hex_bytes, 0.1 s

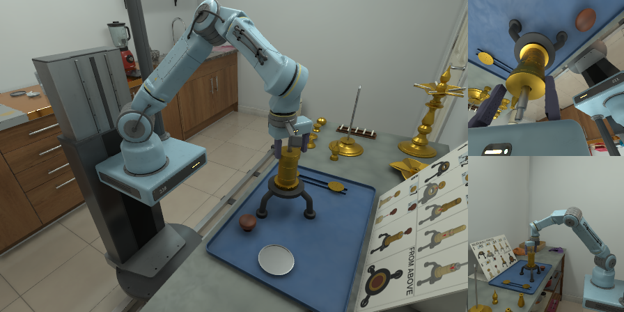R 111 353 580, 1 100 1, -93 1 -37, 69. Base. Camera 552, -1 52 85, 100 3 0

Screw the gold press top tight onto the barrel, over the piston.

81680D8057FE7FF7740AD800800800
